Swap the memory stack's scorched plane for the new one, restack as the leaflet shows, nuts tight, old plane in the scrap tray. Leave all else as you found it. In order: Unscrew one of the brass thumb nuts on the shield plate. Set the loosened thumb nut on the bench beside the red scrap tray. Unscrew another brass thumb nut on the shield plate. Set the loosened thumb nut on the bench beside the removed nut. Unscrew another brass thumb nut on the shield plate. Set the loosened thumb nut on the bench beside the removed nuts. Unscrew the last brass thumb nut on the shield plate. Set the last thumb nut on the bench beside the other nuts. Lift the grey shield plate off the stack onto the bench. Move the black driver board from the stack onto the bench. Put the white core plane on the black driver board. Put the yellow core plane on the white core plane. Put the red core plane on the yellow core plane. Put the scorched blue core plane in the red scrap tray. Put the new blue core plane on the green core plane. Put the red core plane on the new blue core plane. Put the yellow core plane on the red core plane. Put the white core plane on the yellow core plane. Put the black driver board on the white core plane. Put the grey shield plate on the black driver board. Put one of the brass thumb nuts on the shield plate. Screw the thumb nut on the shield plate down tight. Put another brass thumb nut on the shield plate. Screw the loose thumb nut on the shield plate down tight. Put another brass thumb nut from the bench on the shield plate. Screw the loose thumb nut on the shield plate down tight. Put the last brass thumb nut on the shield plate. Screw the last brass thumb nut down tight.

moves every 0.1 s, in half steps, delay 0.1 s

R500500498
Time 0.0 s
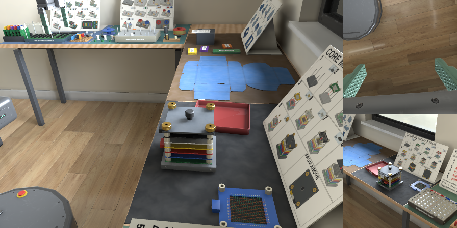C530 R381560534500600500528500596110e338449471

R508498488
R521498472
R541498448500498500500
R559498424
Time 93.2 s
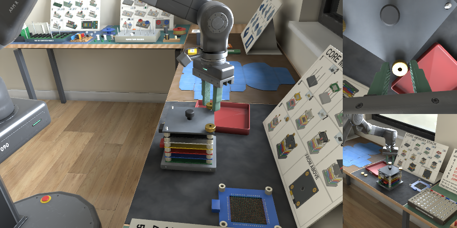C530 R521592421500600500465500594031e443485433

R498498500500618500500
R498498498500618500500
R498498498500616500500
R498498498500616500500
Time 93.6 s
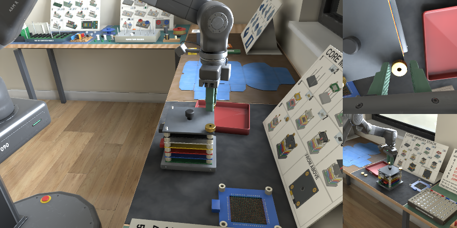C530 R521592421500600500541500591031e443485433

R498498498500618500500
R498498500500618500500
R498498500500618500500
R498498500500618500500
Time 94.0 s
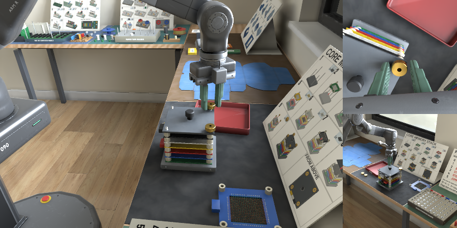C530 R521592421500600500599500515031e443485433

R498498498500618500500
R498498498500618500500
R498498498500610500483
R498498498500570500500
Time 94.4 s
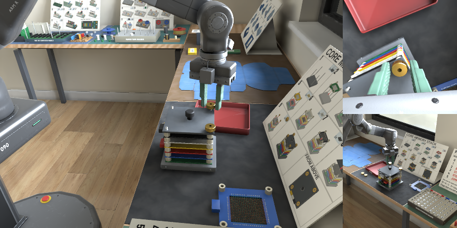C530 R521592421500600500575500434031e442484433

R498498500500518498500
R498498500500456498500
R498498500500408500500
R498500498500386500500
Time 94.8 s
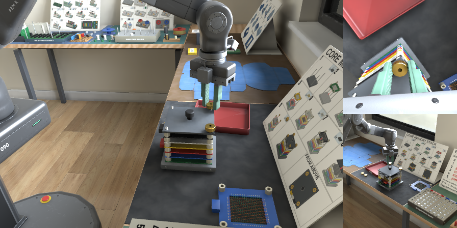C530 R521592421500600500583500445024e442484433

R498500498500382500500
R498500498500382500500
R500498498500380500500
R500498498500380500500
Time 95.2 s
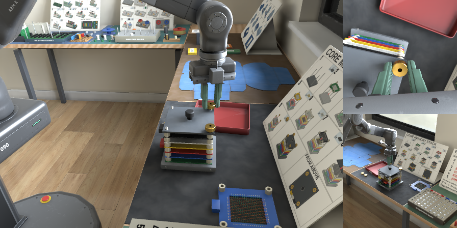C530 R521592421500600500591500541024e442484433

R500498498500382500500
R500498498500382500500
R500498500500382498500
R500498500500382498500
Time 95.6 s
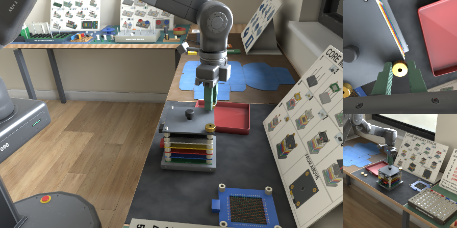C530 R520592421500600500525500597024e442484433

R500500500500380500500
R500498500500380500500
R500498500502382500500
R500498500502382500500
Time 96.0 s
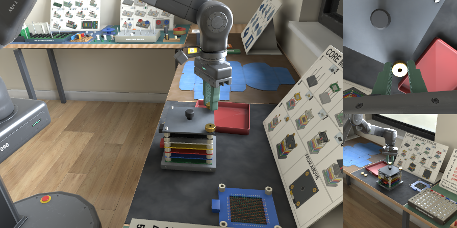C530 R520592421499600500449500586024e442484433

R500498500502382500500
R500498500500382500500
R500500502500382500500
R500500502502380500500
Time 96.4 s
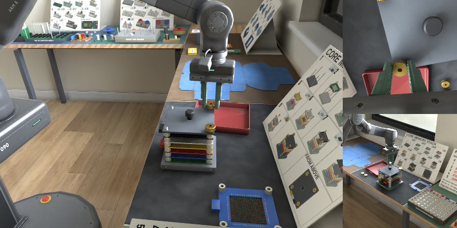C530 R521592420500600500401500514024e442484433

R498498502502380500500
R498498500500382500500
R498498500500382500500
R498498500502382500500
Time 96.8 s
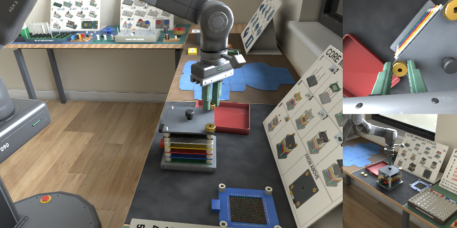C530 R521591421500600500435499424024e442484433

R498498500502390500500
R498498500500430500500
hold
hold
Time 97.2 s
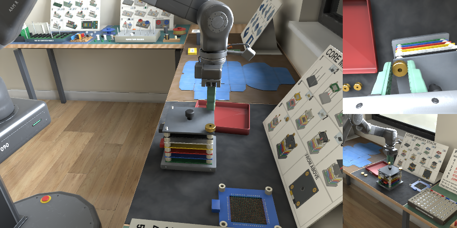C530 R521591421500600500483500401024e442484433

hold
R498500500500502500510
R498500500500512500507
R498500500500552500500
R498500500500594500500
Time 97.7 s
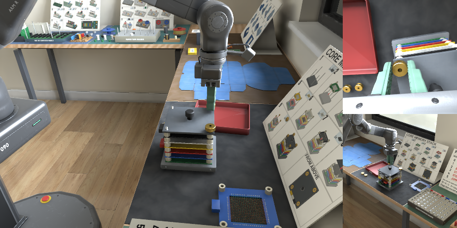C530 R521592421500600500474500403033e442484433

R498498498500614500500
R498496498500618500500
R498496498500618500500
R498498500500618498500
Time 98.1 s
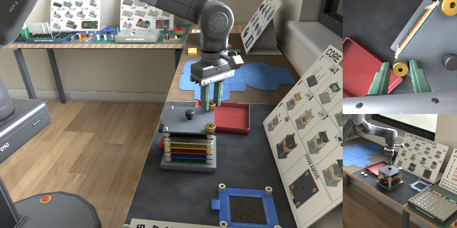C530 R521591421499600500406499466031e443485433

R498498500500618500500
R498498498500618500500
R498500498500618500500
R498498498500616500500
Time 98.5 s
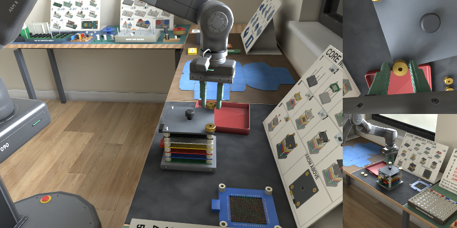C530 R521592421500600500409500542031e442484433

R498498500500616500500
R498498500500618500500
R498498500500618500500
R498498498500618500500
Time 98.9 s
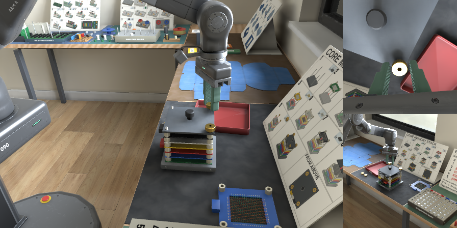C530 R521592421500600500486500599031e442484433

R498498498500618500500
R498498498500618500500
R498498500500618500500
R498498500500616500500
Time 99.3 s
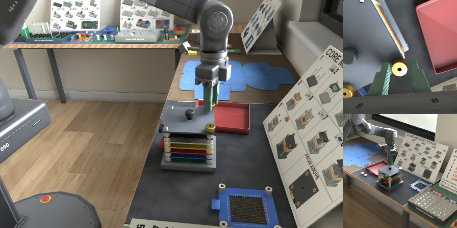C530 R521591421500600500569500573031e442484433

R498498498500616500500
R498498498500618500500
R498500498500618500500
R498500500500618498500
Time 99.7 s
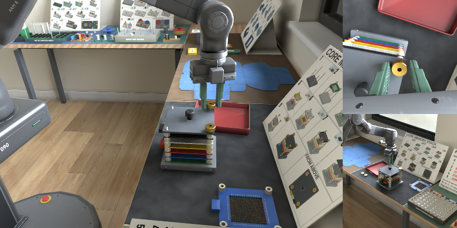C530 R521592421500600500600500493031e442484433

R498498500500618498500
R498496500500610500483
R498498498500570500500
R498500498500520500500
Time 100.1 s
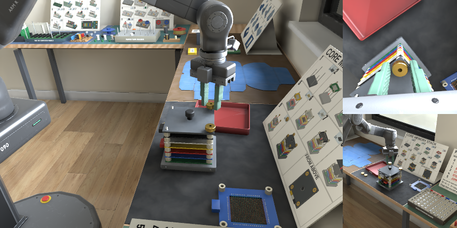C530 R521592421500600500568500427031e442484433

R498498498500456500500
R498498500500406500500
R498498500500386500500
R498498500500382500500
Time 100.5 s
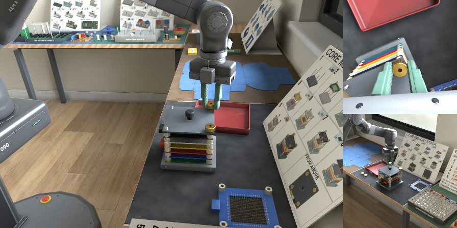C530 R521592421500600500597500475023e442484433

R500498498502380500500
R500498498502380500500
R500498498500382500500
R500498500500382498500
